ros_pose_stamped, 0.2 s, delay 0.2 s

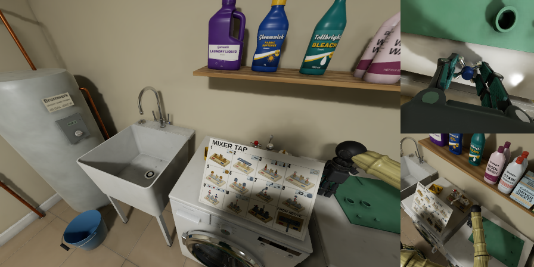R 490 -649 874, 0 0 -100, -88 47 0, 49. Base. Camera 138 -18 1475, 83 -8 -56, -11 -99 -1
pose: {position: {x: 0.4898, y: -0.6491, z: 0.8741}, orientation: {x: 0.515, y: -0.857, z: -0.001, w: 0.001}}
gripper: {position: 0.0491}
base: {forward: 0.0000, left: 0.0000, turn_left: 0.000}

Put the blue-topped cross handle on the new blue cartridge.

pose: {position: {x: 0.4898, y: -0.6510, z: 0.8733}, orientation: {x: 0.515, y: -0.857, z: -0.002, w: 0.000}}
gripper: {position: 0.0403}
